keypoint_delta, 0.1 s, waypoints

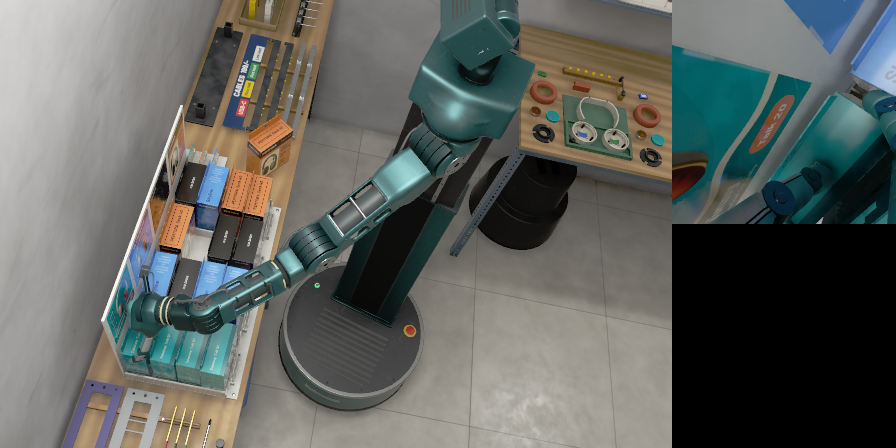R -252 1426 552, -52 85 9, 84 53 -14, 114, tips 0 35 135, 69 40 153, -71 41 153. Base. Camera 1594, 13 85 51, 99 -15 0

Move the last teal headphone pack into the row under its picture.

R500501500504502499496497500t500501500i500500500m501499501 B500500500
